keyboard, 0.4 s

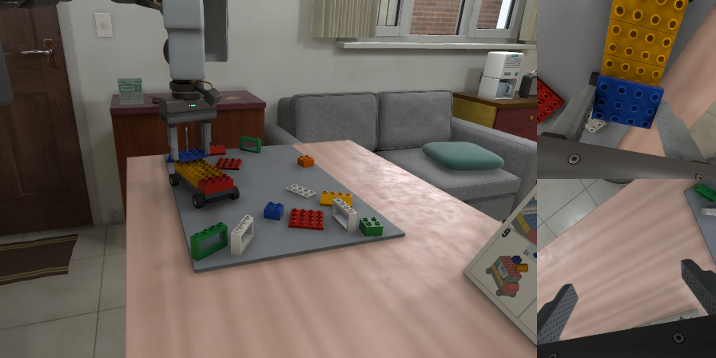R -48 22 302, 0 100 0, 2 0 100, 110. L -166 269 804, 0 100 0, -83 0 -56, 63. Base. Camera 1184, 1 38 92, 100 -2 0

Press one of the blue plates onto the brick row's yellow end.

L> f4 w1 x11
